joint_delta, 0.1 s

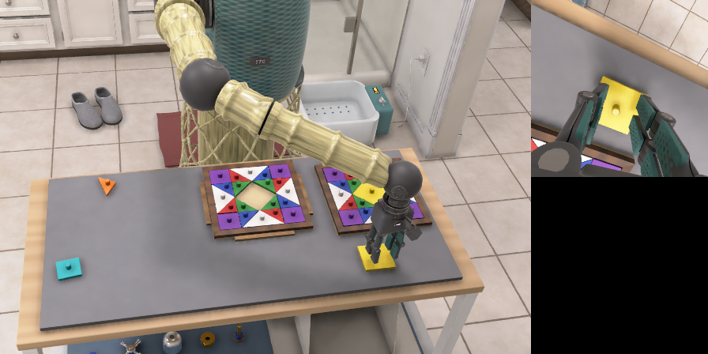R joints 101 2 69 69 108 76 -125, 823 200 907, -1 -1 -100, 14 -99 1, 40. Torso joints 615. Base. Camera 1801 -341 2124, -71 17 -68, 18 98 6

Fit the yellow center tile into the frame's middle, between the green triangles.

R500499499499497497502500 B500500500
